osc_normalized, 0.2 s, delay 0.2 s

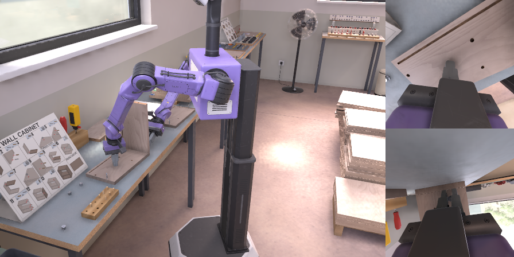R 352 -128 836, 47 72 -50, -84 55 0, 13. L 508 47 832, 6 -16 -99, -96 -29 -1, 0. Base. Camera 371 1486 1663, -15 -90 -42, -99 16 1

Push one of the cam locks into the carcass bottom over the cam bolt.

[0.035, 0.060, 0.001, 0.000, 0.000, 0.000, 0.99, 0.000, 0.000, 0.000, 0.000, 0.000, 0.000, 1.00, 0.000, 0.000, 0.000]
